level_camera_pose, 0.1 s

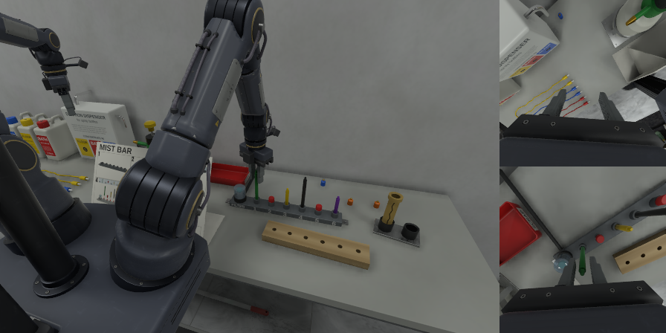R 11 482 716, 1 100 1, 70 0 -71, 26. L -654 276 877, 0 100 0, 54 -1 -84, 63. Base. Camera 613, -1 52 85, 100 3 0
R503621429501600501570500429026 L337569469500600500554499416063 B500500500

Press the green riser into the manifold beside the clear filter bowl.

R503621429501600501570500429032
